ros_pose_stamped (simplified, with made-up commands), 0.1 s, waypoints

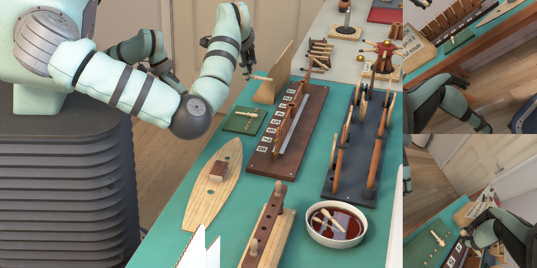R 502 67 137, 16 -7 -98, 32 95 -2, 2, tips 12 28 105, 13 49 106, 6 37 58. L 292 144 -20, -23 -14 -96, -97 9 22, 81, tips 13 10 103, 18 -89 104, 3 -90 105. Base. Camera 408 -1182 764, -2 84 -54, 100 1 -1
right_pose: {position: {x: 0.5020, y: 0.0667, z: 0.1369}, orientation: {x: 0.159, y: 0.983, z: -0.025, w: 0.084}}
right_gripper: {position: 0.0022}
right_thumb: {thumb_x: 0.0123, thumb_y: 0.0281, thumb_z: 0.1045}
right_index: {index_x: 0.0133, index_y: 0.0494, index_z: 0.1057}
right_middle: {middle_x: 0.0056, middle_y: 0.0365, middle_z: 0.0578}
left_pose: {position: {x: 0.2923, y: 0.1441, z: -0.0198}, orientation: {x: 0.674, y: -0.726, z: -0.030, w: 0.134}}
left_gripper: {position: 0.0806}
left_thumb: {thumb_x: 0.0127, thumb_y: 0.0103, thumb_z: 0.1033}
left_index: {index_x: 0.0178, index_y: -0.0891, index_z: 0.1043}
left_middle: {middle_x: 0.0034, middle_y: -0.0895, middle_z: 0.1052}
base: {forward: 0.0000, left: 0.0000, turn_left: 0.000}

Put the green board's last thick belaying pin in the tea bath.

right_pose: {position: {x: 0.5206, y: 0.0020, z: 0.1608}, orientation: {x: 0.141, y: 0.986, z: -0.035, w: 0.080}}
right_gripper: {position: 0.0008}
right_thumb: {thumb_x: 0.0128, thumb_y: 0.0355, thumb_z: 0.1027}
right_index: {index_x: 0.0143, index_y: 0.0427, index_z: 0.1038}
right_middle: {middle_x: 0.0056, middle_y: 0.0365, middle_z: 0.0576}
left_pose: {position: {x: 0.2922, y: 0.1440, z: -0.0197}, orientation: {x: 0.675, y: -0.725, z: -0.032, w: 0.132}}
base: {forward: 0.0001, left: -0.0007, turn_left: 0.000}
